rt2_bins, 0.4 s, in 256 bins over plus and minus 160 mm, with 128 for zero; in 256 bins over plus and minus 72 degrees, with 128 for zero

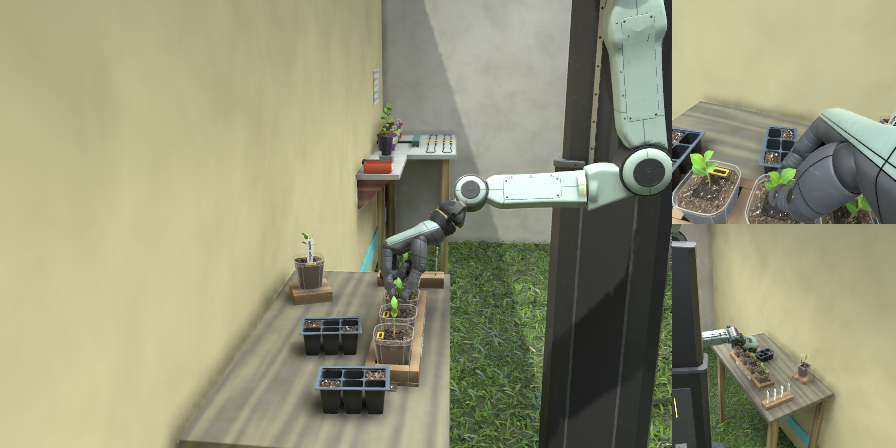R 326 -339 128, 47 8 -88, 25 -97 5, 0, tips 20 44 149, 22 68 150, 8 53 85, -13 49 75. Base. Camera 1457 215 633, -82 -51 -27, -52 85 -3

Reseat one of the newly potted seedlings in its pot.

0 129 128 127 127 127 128 254 128 128 128 128 128 128 128 128 128 128 128 128 128 128 128
